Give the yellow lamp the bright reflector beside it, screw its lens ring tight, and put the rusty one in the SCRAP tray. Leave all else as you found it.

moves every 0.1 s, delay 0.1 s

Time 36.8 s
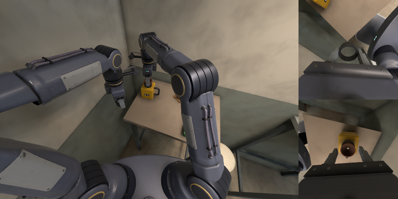C552 R498614375500600500507500600066e528548303 L466607330500600500534500406057e433531261

hold
R501499499
hold
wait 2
R500497499
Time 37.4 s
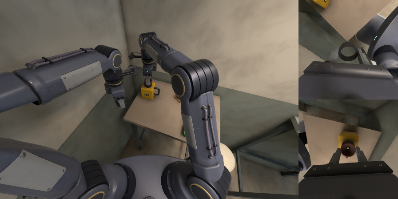C552 R498614375500600500507500600048e528548303 L466607330500600500534500406057e433531261

R501494498
R502490497
R504486495
R510485489
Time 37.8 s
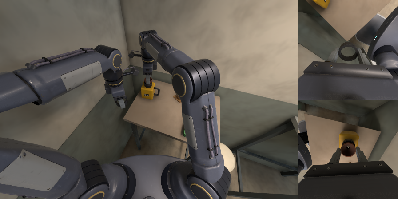C552 R498611375500600500507500600048e528547302 L466607330500600500534500406057e433531261

R518487482
R526492474
R532498468
R536504465
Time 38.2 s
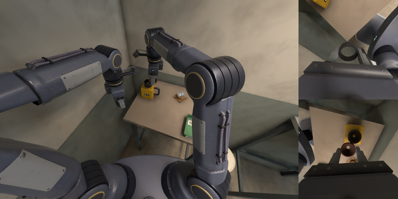C552 R506607366499600500507500600048e534541295 L466607330500600500534500406057e433531261

R537508463
R537511463500500499500
R537513463
R537515463
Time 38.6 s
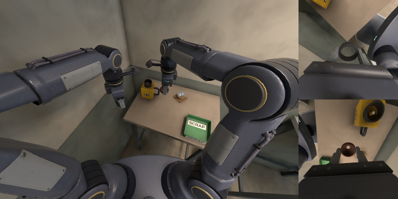C552 R522611352500600501507499600048e548533282 L466607330500600500534500406057e433531261

R538515462
R536514463
R537515462
R537515463
